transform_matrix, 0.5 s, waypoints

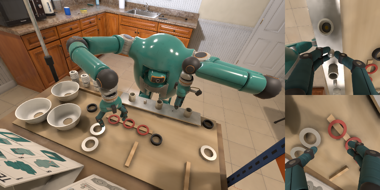R 525 -81 953, -4 1 -100, -77 64 4, 79, tips 0 -49 146, 12 47 147, -12 47 147. L 314 180 971, -1 2 -100, 99 -12 -1, 8, tips 0 12 145, 12 -13 147, -12 -13 146. Base. Camera 864 139 1462, -73 -20 -65, -35 93 9
right matrix: -0.639 -0.768 -0.040 0.525 -0.769 0.639 0.008 -0.081 0.019 0.036 -0.999 0.953; gripper: 0.079; thumb: 0.000 -0.049 0.146; index: 0.012 0.047 0.147; middle: -0.012 0.047 0.147
left matrix: 0.123 0.992 -0.010 0.314 0.992 -0.123 0.021 0.180 0.020 -0.013 -1.000 0.971; gripper: 0.008; thumb: 0.000 0.012 0.145; index: 0.012 -0.013 0.147; middle: -0.012 -0.013 0.146
base: 0.000 0.000 0.000

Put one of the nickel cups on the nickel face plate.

right matrix: -0.849 -0.529 -0.003 0.635 -0.529 0.849 0.007 -0.123 -0.001 0.007 -1.000 0.942; index: 0.012 0.048 0.147; middle: -0.012 0.048 0.147
left matrix: 0.023 1.000 -0.012 0.309 1.000 -0.023 0.012 0.166 0.012 -0.012 -1.000 0.960; gripper: 0.000; thumb: 0.000 0.005 0.142; index: 0.012 -0.009 0.145; middle: -0.012 -0.006 0.144
